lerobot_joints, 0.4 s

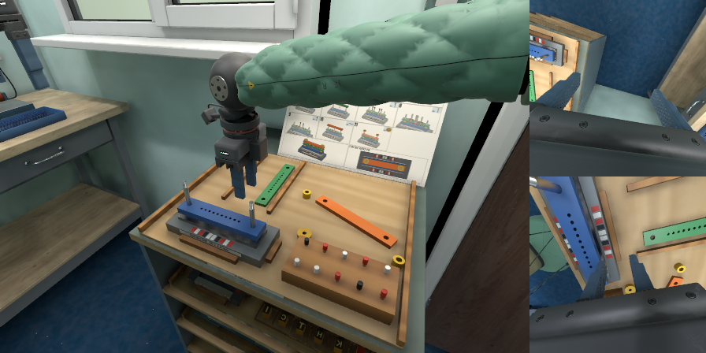R joints 116 24 -108 105 -69 77 -10, 700 37 108, 0 0 -100, 100 -8 0, 36. L joints -8 128 26 114 130 -87 34, 589 404 324, 0 0 -100, 0 100 0, 110. Torso joints 473. Base. Camera 309 -170 431, 76 32 -56, 37 -93 -3
{"right_j1.pos": 116.1, "right_j2.pos": 24.1, "right_j3.pos": -108.3, "right_j4.pos": 105.4, "right_j5.pos": -69.1, "right_j6.pos": 77.2, "right_j7.pos": -10.1, "right_grip.pos": 33, "left_j1.pos": -8.0, "left_j2.pos": 127.9, "left_j3.pos": 25.8, "left_j4.pos": 113.9, "left_j5.pos": 129.8, "left_j6.pos": -86.9, "left_j7.pos": 34.5, "left_grip.pos": 100, "t1.pos": 472.7, "forward.pos": 0.0, "left.pos": 0.0, "turn_left.pos": 0.0}

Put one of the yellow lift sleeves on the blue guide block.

{"right_j1.pos": 113.5, "right_j2.pos": 27.3, "right_j3.pos": -110.1, "right_j4.pos": 97.8, "right_j5.pos": -70.6, "right_j6.pos": 78.6, "right_j7.pos": -20.3, "right_grip.pos": 33, "left_j1.pos": -7.9, "left_j2.pos": 127.7, "left_j3.pos": 25.8, "left_j4.pos": 114.0, "left_j5.pos": 129.7, "left_j6.pos": -86.9, "left_j7.pos": 34.5, "left_grip.pos": 100, "t1.pos": 473.4, "forward.pos": 0.0, "left.pos": 0.0, "turn_left.pos": 0.0}
